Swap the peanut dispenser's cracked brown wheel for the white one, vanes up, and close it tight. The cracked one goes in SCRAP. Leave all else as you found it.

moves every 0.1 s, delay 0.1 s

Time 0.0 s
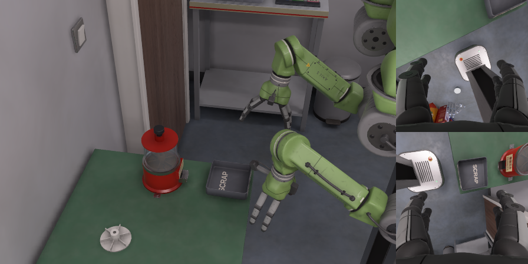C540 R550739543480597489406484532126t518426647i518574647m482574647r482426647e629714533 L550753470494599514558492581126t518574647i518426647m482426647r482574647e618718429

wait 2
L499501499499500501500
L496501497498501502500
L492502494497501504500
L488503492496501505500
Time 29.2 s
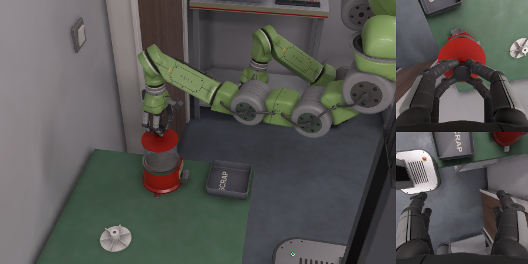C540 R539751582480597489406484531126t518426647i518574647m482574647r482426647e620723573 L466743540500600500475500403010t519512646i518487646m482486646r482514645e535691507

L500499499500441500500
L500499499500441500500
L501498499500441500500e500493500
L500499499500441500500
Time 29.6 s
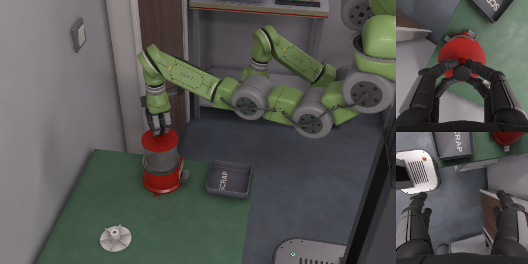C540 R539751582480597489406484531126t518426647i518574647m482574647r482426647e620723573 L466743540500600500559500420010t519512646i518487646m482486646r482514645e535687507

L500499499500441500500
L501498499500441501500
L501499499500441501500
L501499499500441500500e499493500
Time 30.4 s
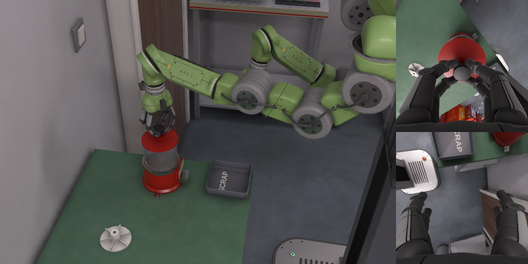C540 R538751582480597489406484531126t518426647i518574647m482574647r482426647e620723573 L466743540501600500574500568010t519513646i518487646m482486646r482514646e535682507

L501499499500441500500e499499500
L501499499500445500500
L501499499500466500500
hold
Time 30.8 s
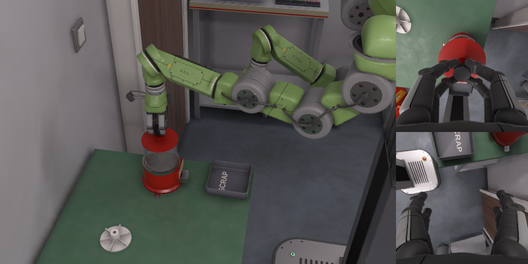C540 R539751582480597489406484531126t518426647i518574647m482574647r482426647e620723573 L466742540500600500498500600010t519512646i518487646m482486646r482514645e535681507

L501499499500498500500i501518493m501518492r501483493
hold
hold
L501499499500502500500t499489495i501513494m501514494r501487494
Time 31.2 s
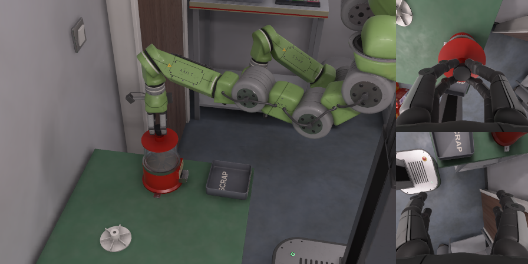C540 R539751582480597489406484531126t518426647i518574647m482574647r482426647e620723573 L466742540500600500496500600010t519512646i518487646m482486646r482514646e535681507

L501499499500503500500t500496498i500505498m500505498r500495498
L501499499500503500500t500501500i500499500m500499500r500501500
L501499499501504500500t500501500i500499500m500499500r500501500
L501499499501513500500t500502500i500499500m500498500r500501500
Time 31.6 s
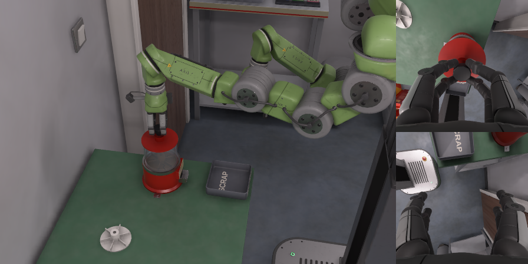C540 R539751582480597489406484531126t518426647i518574647m482574647r482426647e620723573 L466742540501600500501500600013t519514647i518485646m482484646r482516646e535681507

L501499499500525501500t500502500i500498500m500498500r500502500
L501499499500541501500t500507500i500495500m500494500r500506500
Re499499500 L501500499500553500500t499511500i500491500m500490500r500510500e498511501
L501500499500558500500t499508500i500493500r500508500
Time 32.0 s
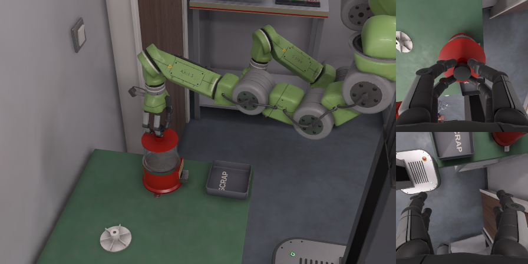C540 R538751582480597489406484531126t518426647i518574647m482574647r482426647e620723573 L466742540500600500546500589022t519519647i518482646m482481646r482520646e536683507

L502500499500558500500t499503500m500496500r500503500
L501499499500558500500
L501499499500559500500m500501500
L501498500500559500500
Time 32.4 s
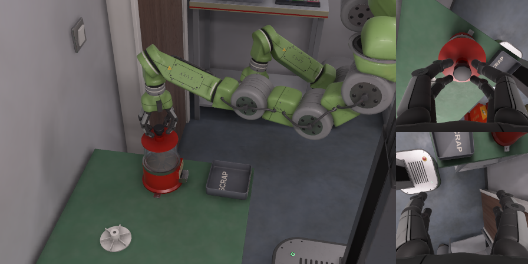C540 R539751582480597489406484531126t518426647i518574647m482574647r482426647e620723573 L466742540500600500600500509033t518525647i518476646m482475647r482525646e535688507

L502499500500559500500
L501500499500559500500
L501500499500559500500
L501499499500559500500
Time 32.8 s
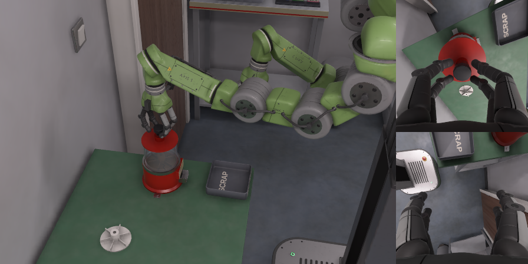C540 R539751582480597489406484531126t518426647i518574647m482574647r482426647e620723573 L466742540500600500577500436033t518525647i518476646m482475647r482525646e535690507

L502499499500559500500
L502499499500559500500
L501499499500558500500
L501499500500558500500
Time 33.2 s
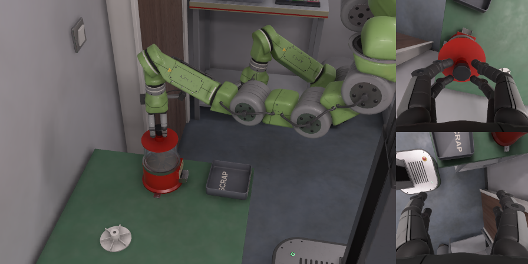C540 R539751582480597489406484531126t518426647i518574647m482574647r482426647e620723573 L466742540500600500498500400033t518525647i518476646m482475646r482525646e535692507

L501499499500559500500
L501500499500559500500
L501499499500559500500
L501499499500559500500
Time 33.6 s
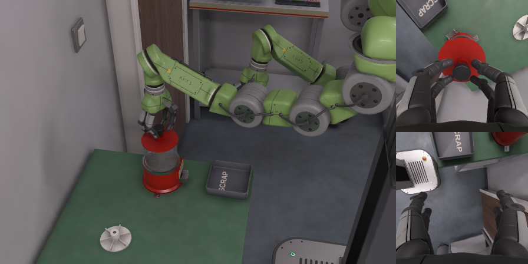C540 R539751582480597489406484531126t518426647i518574647m482574647r482426647e620723573 L466743540500600500421500438033t518525647i518476646m482475647r482525646e534694507

L502499499500558501500
L502499499500559501500
L502499499500555500500
L501499500500534500500
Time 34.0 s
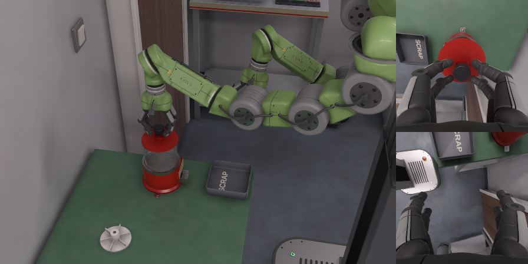C540 R539751582480597489406484531126t518426647i518574647m482574647r482426647e620723573 L466742540500600500403500522033t518525647i518476646m482475646r482525646e534696508

L501499499500512500500
L501499499
hold
Lt500497500i500502500m500503500r500498501
L501500499500498500500t500494500i500505500m500505500r500496501
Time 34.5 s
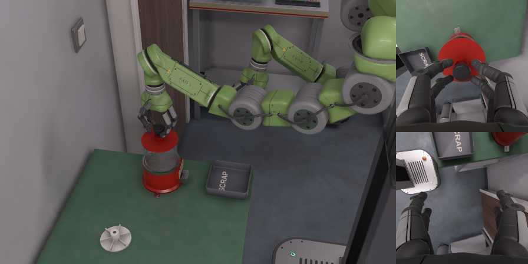C540 R539751582480597489406484531126t518426647i518574647m482574647r482426647e620723573 L466742540500600500409500541033t518525647i518476646m482475646r482525646e534696508

L501500499500497500500r500496500
L502499499500497500500t500494500i500505500m500505500r500494500
L502499499500497500500t500495500i500505500m500505500r500494500
L501499499500497500500t500495500i500505500m500505500r500495500
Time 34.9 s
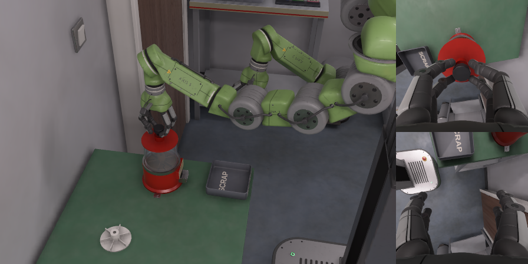C540 R539751582480597489406484531126t518426647i518574647m482574647r482426647e620723573 L466742540500600500408500538022t518518647i518481646m482480647r482521647e534696508

L501499499500496500500t500499500i500505500m500505500r500494500
L501499499500488500500i500501500m500500499r500494500
L501499499500477500500t500495498i500505498m500506498r500495498
L501499499500461500500t500489496i500512495m500513495r500488494
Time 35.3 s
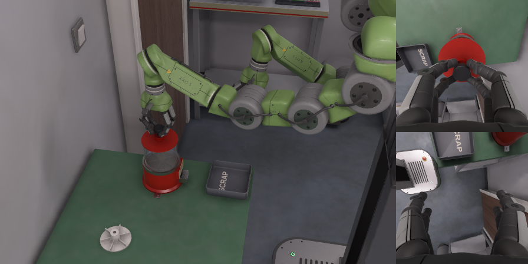C540 R539751582480597489406484531126t518426647i518574647m482574647r482426647e620723573 L466742540500600500403500524016t518516647i518484647m482482647r482515648e534696508

L502499500500448501500t500486494i500519492m500520492r500482491
L502499500500443501500t500486494i500520491m500520491r500481491
L501498500501441500500
L501498500501441500500t500488495
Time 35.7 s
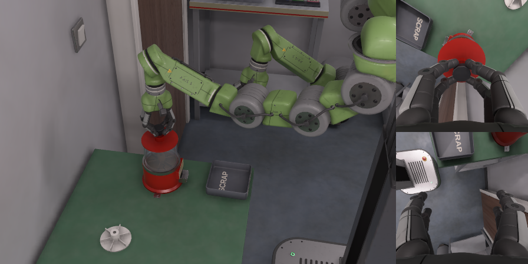C540 R538751582480597489406484531126t518426647i518574647m482574647r482426647e620723573 L466743540500600499409500459010t519513646i518486646m482485646r482514646e535694508

L501498500500441500500i500518492
L501498500500441500500e499494500
L501498500500441500500
L501498499500441500500
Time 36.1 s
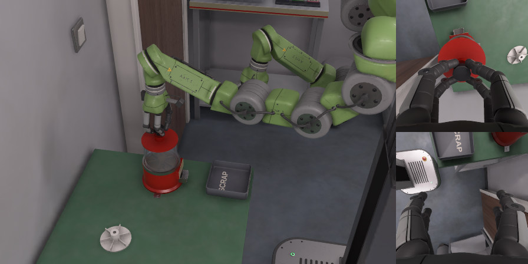C540 R539751582480597489406484531126t518426647i518574647m482574647r482426647e620723573 L466743540500600500486500401010t519513646i518486646m482486646r482514646e535691507

L501498499500441501500
L501498499500441501500
L500498499500442500500e500492500
L500498499500441500500
